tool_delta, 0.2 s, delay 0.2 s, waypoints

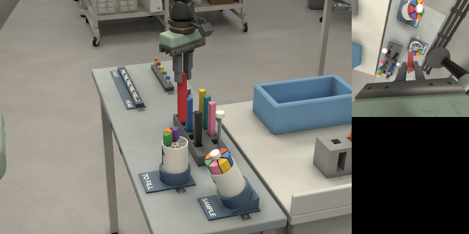R 15 564 1267, 1 100 0, -74 1 -67, 20. Base. Camera 859, 0 47 88, 100 0 0

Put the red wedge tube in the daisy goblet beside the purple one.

R509509513499501503495 B500500500
